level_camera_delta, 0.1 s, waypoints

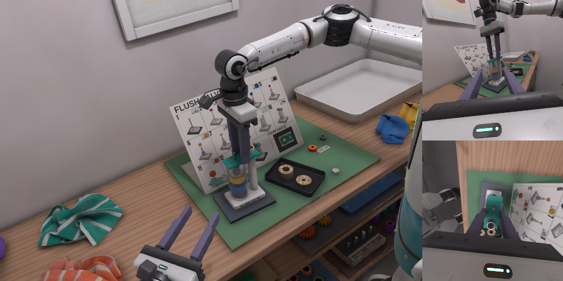R 6 498 665, -1 100 -1, -43 0 91, 42. L -101 506 464, 42 0 91, 91 0 -42, 60. Base. Camera 682, -9 55 83, 99 15 0

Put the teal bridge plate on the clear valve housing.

R500502502500500499497 L499501501499500500500 B500500500
